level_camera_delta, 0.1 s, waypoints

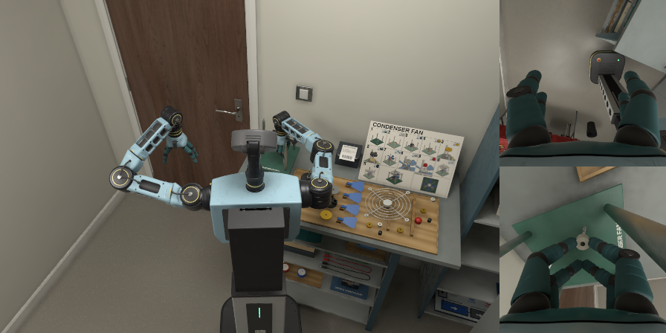R 115 1372 1564, 1 100 8, -60 7 -79, 13, tips 19 -15 130, 19 15 130, -19 5 127, -19 -7 128. L -340 1143 1280, 0 100 0, 100 0 1, 112, tips 19 66 131, 19 -66 131, -19 -66 131, -19 66 131. Base. Camera 1457, -2 69 73, 100 4 0

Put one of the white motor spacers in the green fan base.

R500507500500500500487t500509496i500485493m500494497r500506497 L500500500500500500500r500500500 B500500500
